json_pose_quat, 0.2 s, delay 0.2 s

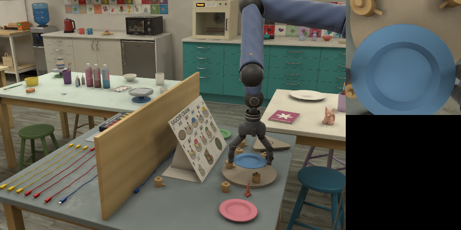R 535 9 113, 0 0 -100, -94 -35 0, 133, tips 0 -80 177, 15 76 178, -15 75 178. Base. Camera 303 1344 786, 38 -86 -34, -92 -39 -2
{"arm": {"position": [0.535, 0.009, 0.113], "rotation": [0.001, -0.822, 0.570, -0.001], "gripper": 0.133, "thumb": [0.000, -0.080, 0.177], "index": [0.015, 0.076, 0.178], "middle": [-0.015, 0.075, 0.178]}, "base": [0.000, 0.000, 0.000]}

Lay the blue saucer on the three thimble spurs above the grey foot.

{"arm": {"position": [0.545, -0.055, 0.094], "rotation": [-0.001, -0.835, 0.550, 0.000], "gripper": 0.118, "thumb": [0.000, -0.069, 0.178], "index": [0.015, 0.069, 0.180], "middle": [-0.015, 0.067, 0.179]}, "base": [0.000, 0.000, 0.001]}
